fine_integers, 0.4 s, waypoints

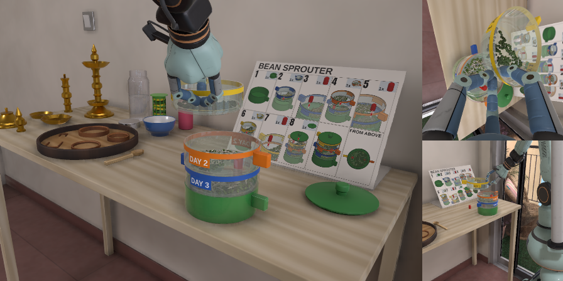R 405 -180 230, 66 16 -74, 56 -76 33, 7, tips 0 -6 146, 17 10 147, -7 4 146. Base. Camera -176 -416 341, 90 33 -30, 35 -94 2
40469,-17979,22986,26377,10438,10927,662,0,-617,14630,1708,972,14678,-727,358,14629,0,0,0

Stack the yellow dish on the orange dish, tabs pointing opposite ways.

39636,-24618,22012,24258,17621,11609,0,0,-164,14418,993,543,14334,-23,-30,14231,-12,-7,-1
